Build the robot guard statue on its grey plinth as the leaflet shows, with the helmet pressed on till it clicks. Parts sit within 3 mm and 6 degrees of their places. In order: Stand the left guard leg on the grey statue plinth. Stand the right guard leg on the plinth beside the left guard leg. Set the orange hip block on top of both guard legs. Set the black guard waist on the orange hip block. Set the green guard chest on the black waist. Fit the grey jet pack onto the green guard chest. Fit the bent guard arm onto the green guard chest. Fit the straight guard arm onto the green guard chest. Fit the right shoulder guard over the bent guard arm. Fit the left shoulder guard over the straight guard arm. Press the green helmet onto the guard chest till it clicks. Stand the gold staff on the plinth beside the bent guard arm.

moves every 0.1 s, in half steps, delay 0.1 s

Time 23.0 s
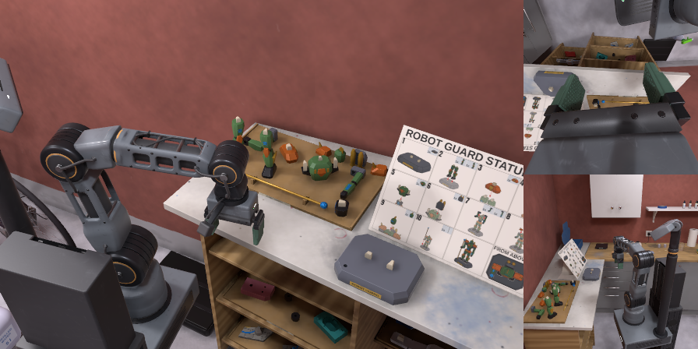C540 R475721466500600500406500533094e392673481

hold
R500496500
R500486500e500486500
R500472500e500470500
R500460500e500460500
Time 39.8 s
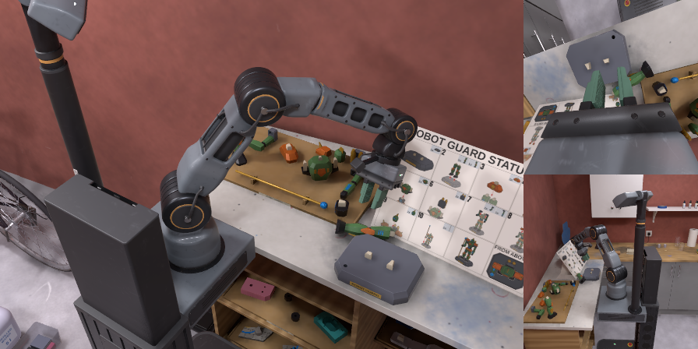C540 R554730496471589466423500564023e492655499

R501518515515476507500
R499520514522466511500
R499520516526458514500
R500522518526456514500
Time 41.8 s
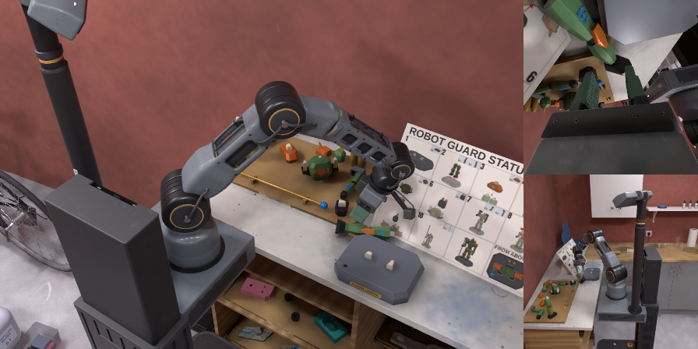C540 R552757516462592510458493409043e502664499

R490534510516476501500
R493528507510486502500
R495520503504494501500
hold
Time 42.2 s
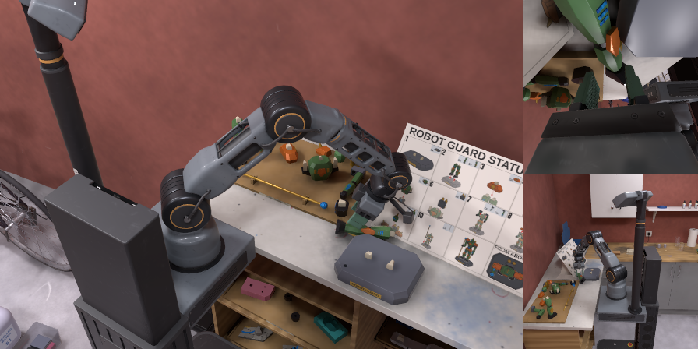C540 R551763517460591513470500405043e505667500

R498502500
hold
hold
hold
R500502500500500502500
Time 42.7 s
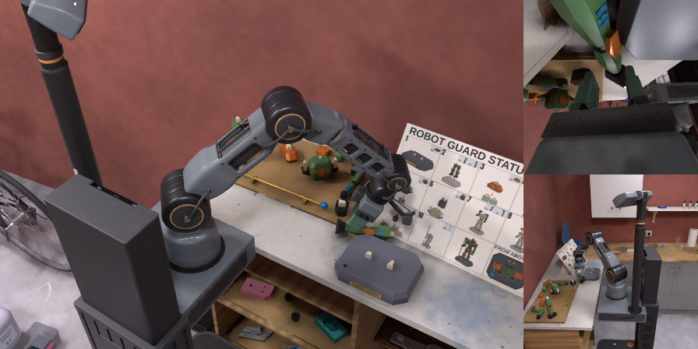C540 R551763517460591513470500405043e505667500

R498504502500500508500
R496508501502498511500
R496510501502498511500
R498508502
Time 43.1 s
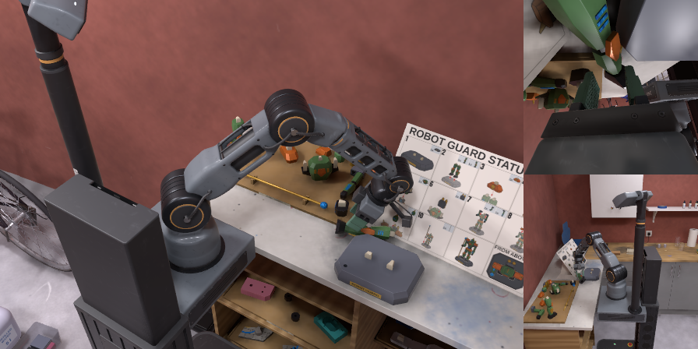C540 R550765518454588513471499404043e507670500

R496508501499500504500
R496508501
R498510502
R498510502
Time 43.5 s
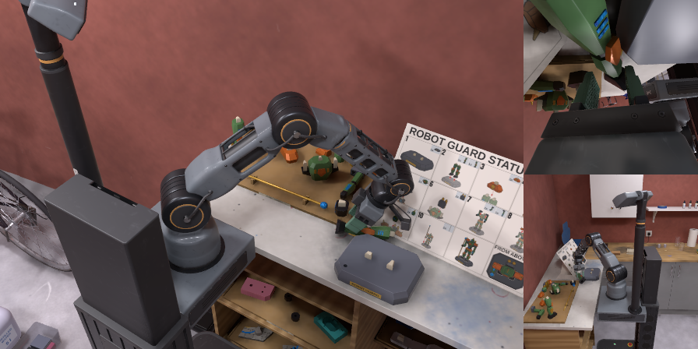C540 R549767518452587513471498404043e508671500

R498510500
R498508500
R498508500
R496510501
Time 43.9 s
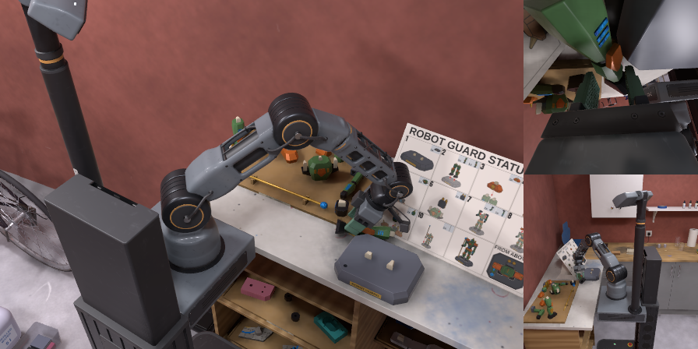C540 R549769518452587513471498404043e508672501

R496510501
R498506502
hold
hold
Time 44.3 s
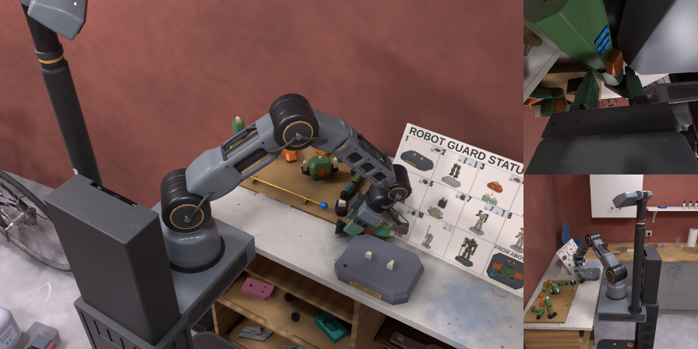C540 R548770518452587513471498404043e509672501

R500500500502500500479
hold
hold
hold
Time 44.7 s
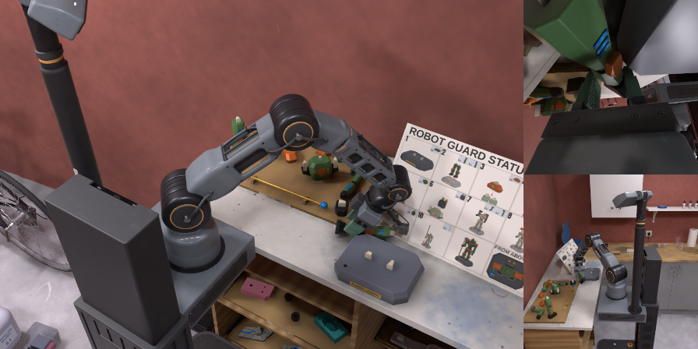C540 R548770518452587514471499404037e509673501

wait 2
R500496502
R500490502
R498480500
R496472499
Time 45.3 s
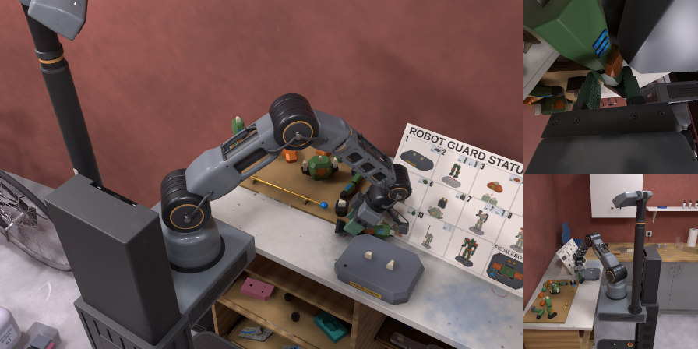C540 R548769518452587514471499404037e508671500

R498464502
R497460504
R498466502
R496472501
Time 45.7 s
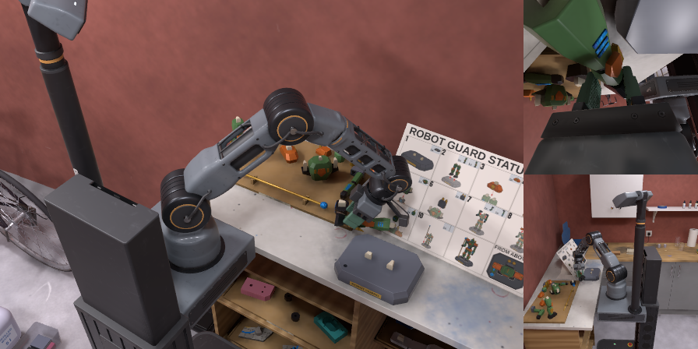C540 R548761518452587514471499404037e505667500

R498480500
R500488500
hold
R500498500
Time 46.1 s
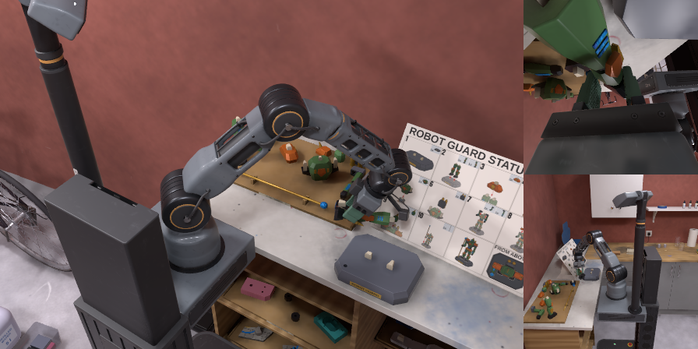C540 R547758518452587514471499404037e503666500

hold
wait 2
R503496495498504498500
R506492489499508496500
R508488489502518492500
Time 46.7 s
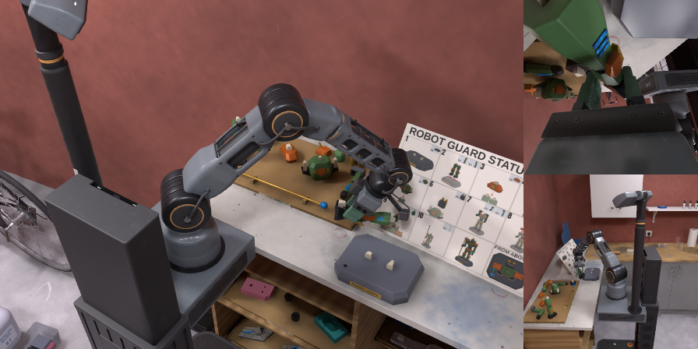C540 R548757517454587515468499405037e503665499

R511486494503530486500
R511480494502540482500
R514474491504548480500
R515470487504554482500
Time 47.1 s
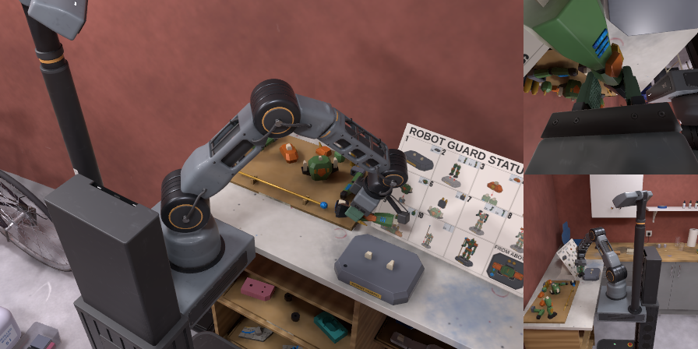C540 R550753516471592528442507418037e497658495

R515466485505556485500
R517466485507556487500
R520470484506554489500
R524474484508554491500
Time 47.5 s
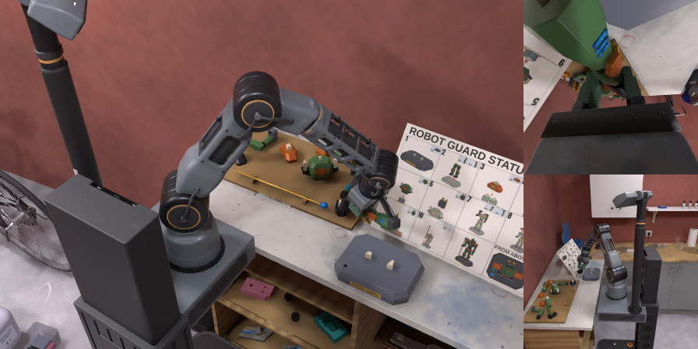C540 R554746512495592539415517450037e488652491

R524476484509556494500
R522478484511556496500
R522480484513554499500
R522482484514554501500
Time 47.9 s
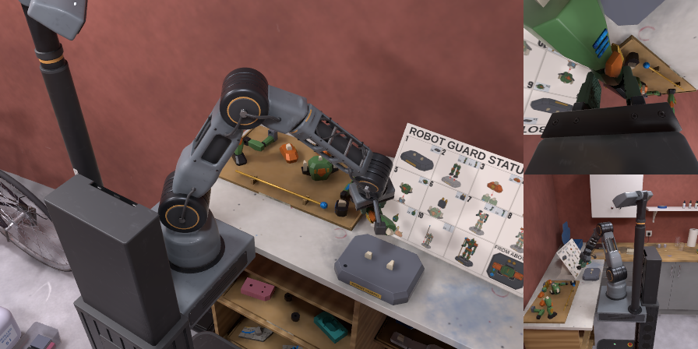C540 R559741509516588545403522491037e483649489

R520486484516554503500
R519486486517554506500
R515488485519552508500
R513488484521552508500
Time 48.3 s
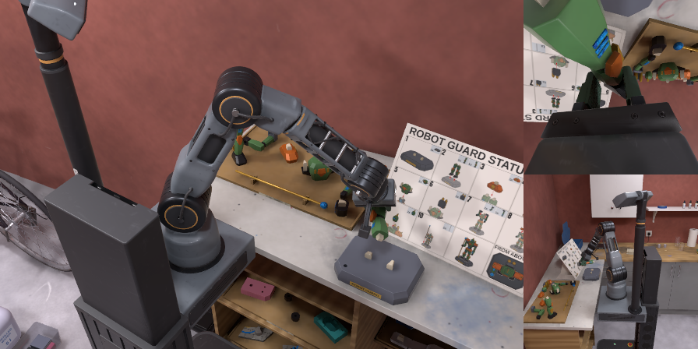C540 R563739506531583547407516533037e480647487

R511488486523550509500
R511490488524550511500
R509492488526548514500
R506492489527546516500
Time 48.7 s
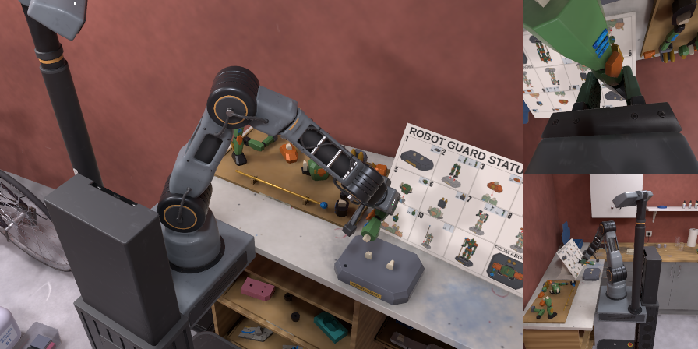C540 R566737503542577548426499567037e479647486

R506492489529546516500
R506494491530546514500
R506494493532544515500
R505492495535542518500
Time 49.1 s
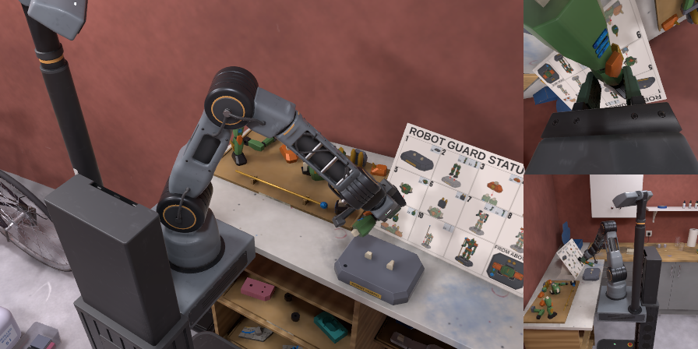C540 R567735501550571550454473585037e478646485

R505492495535540518500
R503494495535540518500
R503492495537540518500
R505492497540538516500
